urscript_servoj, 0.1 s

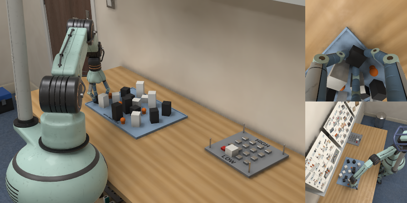R joints -52 66 57 -5 54 37, 400 525 38, 0 0 -100, 95 30 0, 40, tips 0 -26 146, 25 14 146, -25 14 146. Torso joints 315. Base. Camera -468 -1102 897, 54 72 -44, 79 -61 -3
servoj([-0.9029, 1.1548, 0.9958, -0.0789, 0.9409, 0.6390])
rq_move(184)
set_thumb([0.000, -0.026, 0.146])
set_index([0.025, 0.014, 0.146])
set_middle([-0.025, 0.014, 0.146])
set_torso([0.315])
set_base([0.000, 0.000, 0.0000])

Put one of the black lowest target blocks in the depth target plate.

rq_move(217)
set_thumb([0.000, -0.012, 0.139])
set_index([0.004, 0.002, 0.135])
set_middle([-0.004, 0.002, 0.135])
